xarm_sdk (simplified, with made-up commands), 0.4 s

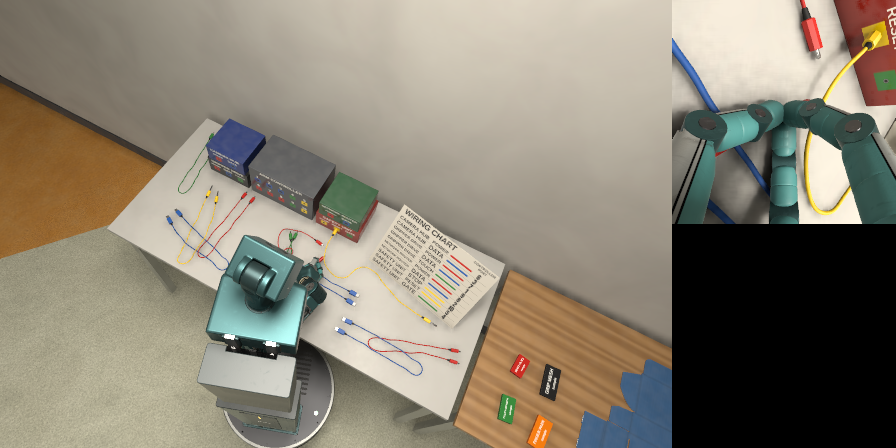R 417 -84 818, 81 -18 -56, 9 -90 42, 0, tips 0 -8 152, 6 3 152, -9 5 152. Base. Camera -265 -141 2449, 47 0 -88, 15 -99 8
arm.set_servo_cartesian([416.9, -84.3, 817.6, 143.3, -45.3, 33.9])
arm.set_gripper_position(3)
arm.move_thumb(0.0, -8.3, 151.8)
arm.move_index(5.8, 3.4, 152.3)
arm.move_middle(-9.1, 5.3, 151.5)
base.move(0.0, 0.0, 0.0)

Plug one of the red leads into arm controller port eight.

arm.set_servo_cartesian([422.5, -69.3, 816.9, 143.6, -45.5, 38.1])
arm.set_gripper_position(0)
arm.move_thumb(0.0, -3.9, 149.6)
arm.move_index(-0.7, -0.1, 148.8)
arm.move_middle(-3.5, 2.3, 148.7)
